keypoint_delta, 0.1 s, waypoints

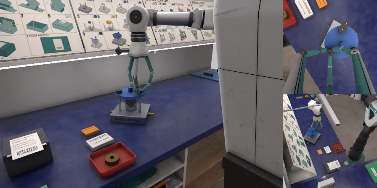R -13 267 769, 0 100 0, 23 0 97, 22, tips 0 -18 199, 16 7 199, -14 9 199. Base. Camera 408, -1 35 94, 100 2 0

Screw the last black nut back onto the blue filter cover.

R500499500486500529515500471t500514495i483494494m516489493 B501500500
